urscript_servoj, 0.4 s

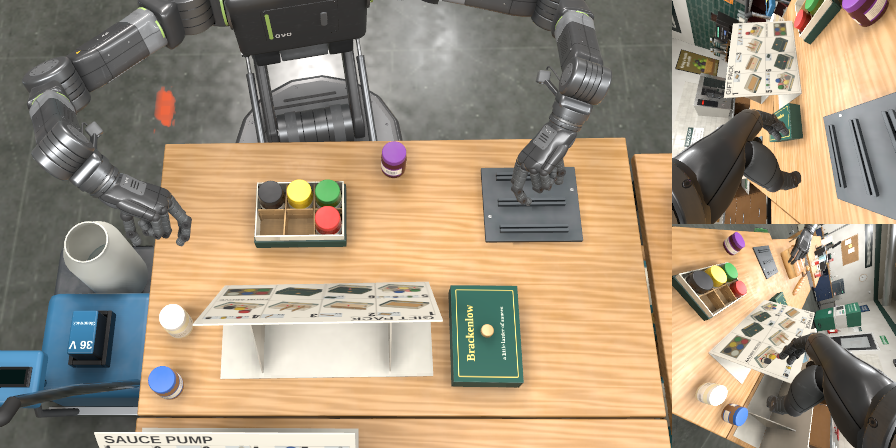R joints 117 53 -70 72 111 -84 -67, 589 -304 305, 49 -5 -87, 10 100 0, 60, tips 15 9 124, 24 84 126, 6 84 126, -10 40 66, -22 39 59. L joints 82 70 -46 90 99 -74 -63, 560 398 170, 46 16 -87, -34 94 -1, 60, tips 15 -9 124, 24 -84 126, 6 -84 125, -10 -40 66, -21 -39 59. Torso joints 185. Base. Camera 1119 -21 1530, -38 1 -93, 16 99 -5
servoj([2.0336, 0.9202, -1.2213, 1.2591, 1.9436, -1.4578, -1.1750]) # right
rq_move(95) # right
set_thumb([0.015, 0.009, 0.124]) # right
set_index([0.024, 0.084, 0.126]) # right
set_middle([0.006, 0.084, 0.126]) # right
set_ring([-0.010, 0.040, 0.066]) # right
set_little([-0.022, 0.039, 0.059]) # right
servoj([1.4232, 1.2204, -0.8043, 1.5709, 1.7309, -1.2842, -1.0932]) # left
rq_move(97) # left
set_thumb([0.015, -0.009, 0.124]) # left
set_index([0.024, -0.084, 0.126]) # left
set_middle([0.006, -0.084, 0.125]) # left
set_ring([-0.010, -0.040, 0.066]) # left
set_little([-0.021, -0.039, 0.059]) # left
set_torso([0.185])
set_base([0.000, 0.000, 0.0000])

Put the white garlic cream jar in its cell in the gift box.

servoj([1.9533, 0.8822, -1.2991, 1.1000, 1.8991, -1.3210, -1.2815]) # right
rq_move(94) # right
set_middle([0.006, 0.085, 0.126]) # right
servoj([1.4584, 1.2325, -0.8486, 1.5740, 1.7476, -1.2710, -1.0936]) # left
set_little([-0.022, -0.039, 0.059]) # left
set_base([0.000, 0.000, 0.0001])
